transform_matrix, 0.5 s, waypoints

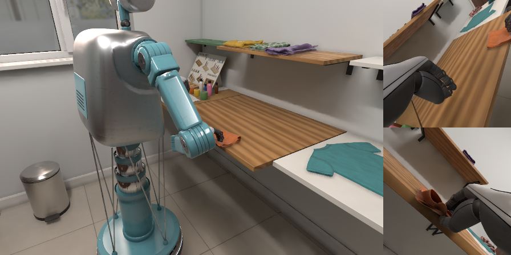R 370 -212 789, 71 -8 -70, 71 -3 71, 3, tips 16 41 121, 21 58 123, 4 60 124. L 431 159 924, 20 -17 -97, -74 62 -26, 0, tips 12 -45 120, 24 -47 124, 3 -50 127. Base. Camera -304 -981 1328, 51 75 -41, 82 -57 -2
right matrix: 0.073 0.705 0.705 0.370 0.997 -0.026 -0.078 -0.212 -0.037 0.708 -0.705 0.789; gripper: 0.003; thumb: 0.016 0.041 0.121; index: 0.021 0.058 0.123; middle: 0.004 0.060 0.124
left matrix: -0.646 -0.737 0.199 0.431 -0.764 0.623 -0.168 0.159 0.000 -0.261 -0.965 0.924; gripper: 0.000; thumb: 0.012 -0.045 0.120; index: 0.024 -0.047 0.124; middle: 0.003 -0.050 0.127
base: 0.000 0.000 0.000

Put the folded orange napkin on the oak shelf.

right matrix: 0.073 0.707 0.704 0.373 0.997 -0.026 -0.078 -0.211 -0.037 0.707 -0.706 0.789; gripper: 0.001; thumb: 0.016 0.040 0.122; index: 0.021 0.057 0.124; middle: 0.004 0.057 0.125
left thumb: 0.009 -0.044 0.121; index: 0.023 -0.047 0.123; middle: 0.003 -0.050 0.126
